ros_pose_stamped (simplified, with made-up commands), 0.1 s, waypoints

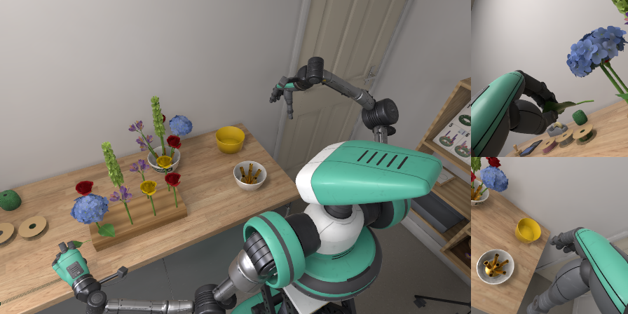R 437 -99 487, 0 0 -100, 100 0 0, 96, tips 15 -12 123, 21 106 124, 4 106 125, -13 107 122, -28 104 102. L 385 719 192, 83 23 -51, -48 -16 -86, 0, tips 16 -44 123, 24 -58 125, 6 -57 125, -10 -42 56, -22 -42 51. Base. Camera -268 508 1091, 62 -37 -69, -47 -88 5
right_pose: {position: {x: 0.4367, y: -0.0987, z: 0.4871}, orientation: {x: -0.707, y: -0.707, z: 0.000, w: 0.001}}
right_gripper: {position: 0.0960}
right_thumb: {thumb_x: 0.0149, thumb_y: -0.0120, thumb_z: 0.1231}
right_index: {index_x: 0.0211, index_y: 0.1057, index_z: 0.1242}
right_middle: {middle_x: 0.0039, middle_y: 0.1063, middle_z: 0.1253}
right_ring: {ring_x: -0.0125, ring_y: 0.1067, ring_z: 0.1216}
right_little: {little_x: -0.0282, little_y: 0.1044, little_z: 0.1022}
left_pose: {position: {x: 0.3853, y: 0.7189, z: 0.1916}, orientation: {x: -0.698, y: 0.518, z: -0.303, w: 0.392}}
left_gripper: {position: 0.0000}
left_thumb: {thumb_x: 0.0158, thumb_y: -0.0436, thumb_z: 0.1230}
left_index: {index_x: 0.0236, index_y: -0.0580, index_z: 0.1248}
left_middle: {middle_x: 0.0059, middle_y: -0.0569, middle_z: 0.1246}
left_ring: {ring_x: -0.0103, ring_y: -0.0422, ring_z: 0.0559}
left_little: {little_x: -0.0219, little_y: -0.0417, little_z: 0.0508}
base: {forward: 0.0000, left: 0.0000, turn_left: 0.000}

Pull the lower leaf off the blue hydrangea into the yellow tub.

right_pose: {position: {x: 0.4367, y: -0.0979, z: 0.4868}, orientation: {x: -0.707, y: -0.707, z: 0.000, w: 0.001}}
left_pose: {position: {x: 0.3546, y: 0.7031, z: 0.2426}, orientation: {x: -0.724, y: 0.518, z: -0.272, w: 0.366}}
left_gripper: {position: 0.0008}
left_thumb: {thumb_x: 0.0143, thumb_y: -0.0501, thumb_z: 0.1205}
left_index: {index_x: 0.0225, index_y: -0.0550, index_z: 0.1238}
left_middle: {middle_x: 0.0059, middle_y: -0.0534, middle_z: 0.1231}
left_ring: {ring_x: -0.0106, ring_y: -0.0424, ring_z: 0.0556}
left_little: {little_x: -0.0216, little_y: -0.0417, little_z: 0.0508}
